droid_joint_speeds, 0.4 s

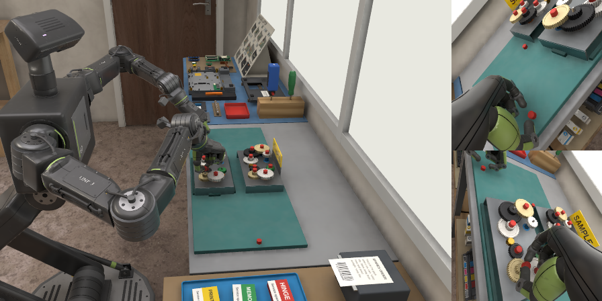R joints 81 41 -71 113 75 -70 22, 458 -59 69, 0 0 -100, 65 76 0, 2, tips 19 34 106, 19 57 108, 6 45 63, -10 43 56, -22 41 51. L joints 102 72 -105 126 67 -55 42, 438 243 24, 0 -1 -100, -94 34 0, 11, tips 17 -28 107, 18 -66 108, 7 -43 74, -10 -41 66, -22 -39 60. Torso joints 289. Base. Camera 401 -1081 715, 10 87 -49, 99 -10 2

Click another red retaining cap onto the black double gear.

[0.00, 0.01, 0.00, 0.00, 0.00, 0.00, -0.01, 1.00, 0.000, 0.000, 0.000, 0.000, 0.000, 0.000, 0.000, 0.000, 0.000, 0.000, 0.000, 0.000, 0.000, 0.000, 0.000, -0.01, -0.01, 0.00, 0.00, -0.01, 0.00, 0.02, 0.88, 0.000, 0.000, 0.000, 0.000, 0.000, 0.000, 0.000, 0.000, 0.000, 0.000, 0.000, 0.000, 0.000, 0.000, 0.000, 0.000, 0.000, 0.000, 0.000]
